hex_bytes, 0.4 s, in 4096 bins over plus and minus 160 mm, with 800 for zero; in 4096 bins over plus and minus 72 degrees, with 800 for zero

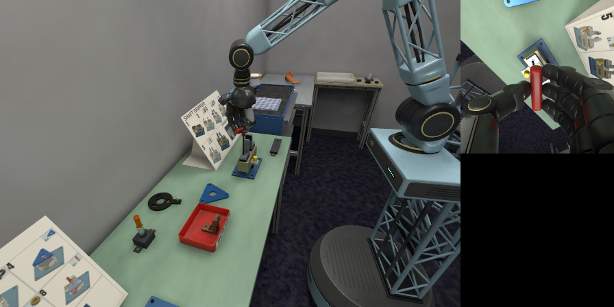R 34 396 835, 1 100 10, -54 -8 84, 12, tips 0 -19 176, 30 14 177, 0 16 178, -30 18 178. Camera 1511, -2 53 85, 100 4 0

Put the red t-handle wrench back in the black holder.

7FE8017DA7FD808726FFF800800800800800800800800800800800800
